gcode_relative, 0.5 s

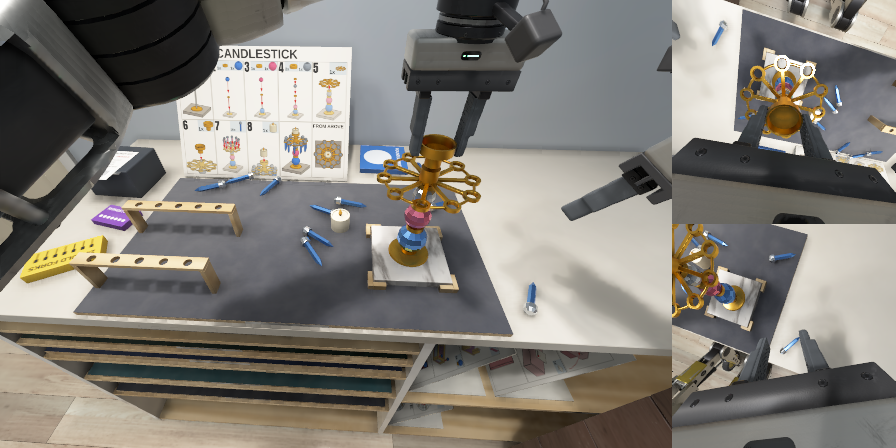R 408 -296 190, 36 23 -90, 52 -85 0, 42. L 459 -107 237, 0 0 -100, -3 100 0, 45. Base. Head 3 44. Camera 122 5 411, 72 4 -69, 6 -100 0

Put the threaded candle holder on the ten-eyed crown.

T2 G91 G1 X-0.3 Y-0.1 Z-0.7 A0.0 B-0.2 C-41.2 S55.2
